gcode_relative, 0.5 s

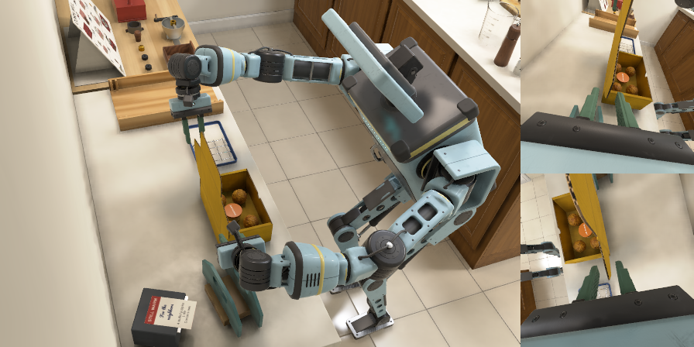R 680 -149 212, -1 42 -91, 100 0 -1, 30. L 682 187 166, 0 -87 -50, -100 1 -1, 30. Base. Camera 962 981 1283, -28 -63 -72, -94 34 6

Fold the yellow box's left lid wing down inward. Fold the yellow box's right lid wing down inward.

T1 G91 G1 X-1.0 Y17.9 Z-29.4 A0.0 B-0.1 C0.6 S0.3
T2 G91 G1 X-2.9 Y-28.6 Z-12.2 A0.0 B0.0 C0.0 S0.2
